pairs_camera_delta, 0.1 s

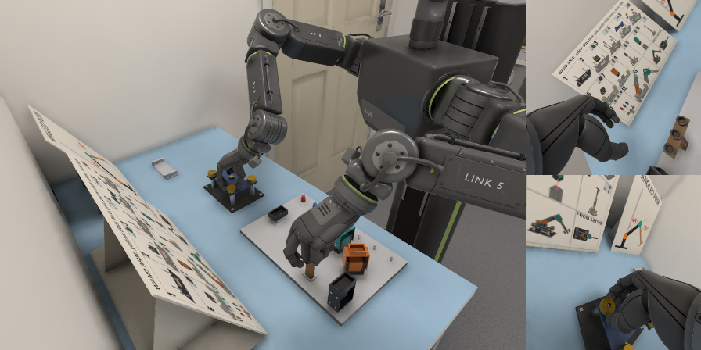R -80 30 842, 3 82 58, -96 -14 26, 13, tips 6 29 103, 21 56 106, 5 53 104, -8 36 47, -18 36 42. L 79 129 520, 4 82 57, 96 -20 21, 32, tips 13 -17 105, 20 -62 105, 5 -62 105, -9 -34 56, -18 -33 50. Base. Camera 557, -4 -82 -57

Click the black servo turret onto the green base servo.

R: position x=-2 y=+2 z=-3 rotation rx=-0.1 ry=+0.1 rz=-0.3 grip=+1 thumb thumb_x=+1 thumb_y=+0 thumb_z=+0 index index_x=+0 index_y=+0 index_z=+0 middle middle_x=+0 middle_y=+0 middle_z=+0 ring ring_x=+0 ring_y=-1 ring_z=+0 little little_x=+0 little_y=+0 little_z=+0 | L: position x=+0 y=+1 z=-1 rotation rx=+0.1 ry=+0.0 rz=+0.0 grip=+1 thumb thumb_x=+0 thumb_y=+0 thumb_z=+0 index index_x=+0 index_y=+0 index_z=+0 middle middle_x=+0 middle_y=+0 middle_z=+0 ring ring_x=+0 ring_y=+0 ring_z=+0 little little_x=+0 little_y=+0 little_z=+0
